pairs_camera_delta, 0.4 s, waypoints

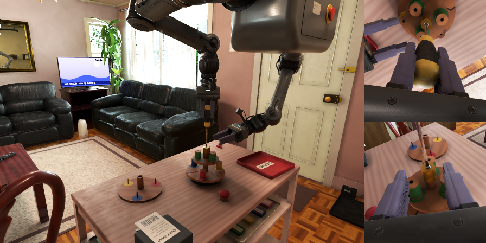R 167 79 1011, -92 32 -23, -32 -25 91, 47. L 109 -29 962, 1 97 26, -99 -2 10, 28. Base. Camera 1330, 1 -96 -27

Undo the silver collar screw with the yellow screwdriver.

R: position x=+0 y=+0 z=-1 | L: position x=-2 y=-4 z=-1 rotation rx=+0.6 ry=-5.5 rz=-1.4 grip=-10 | base forward=+0 left=+0 turn_left=+0.0
